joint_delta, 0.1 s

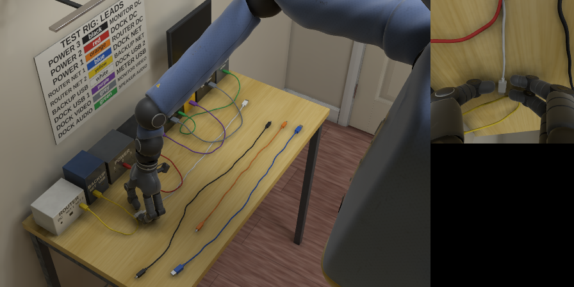R joints 81 18 -123 83 -42 -4 -8, 780 -9 8, 6 19 -98, -95 30 0, 25, tips 0 -24 159, 15 23 160, -15 23 160. Torso joints 922. Base. Camera -13 810 1370, 39 -61 -69, -84 -55 0

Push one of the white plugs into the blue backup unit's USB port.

R497501500499502498499501t500499500i500501500m500500500 B500500500
